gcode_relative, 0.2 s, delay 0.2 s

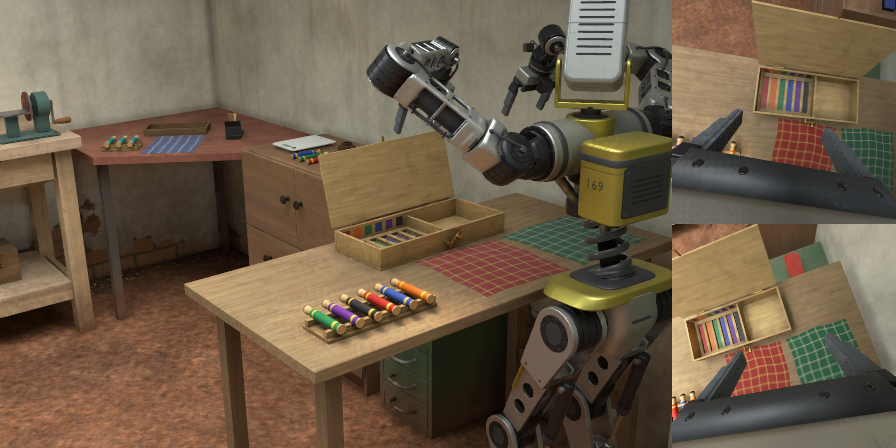R 439 -170 375, 47 0 -88, 0 -100 0, 110. L 438 170 376, 47 0 -88, 0 -100 0, 110. Base. Camera -1272 1377 833, 83 -46 -32, -50 -86 -4

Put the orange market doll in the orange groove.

T1 G91 G1 X-3.0 Y-1.5 Z-4.9 A0.0 B0.9 C-1.4 S100.0
T2 G91 G1 X-6.5 Y5.1 Z-10.0 A0.1 B1.0 C0.0 S100.0
M100 (base) 0.4 0.1 0.0
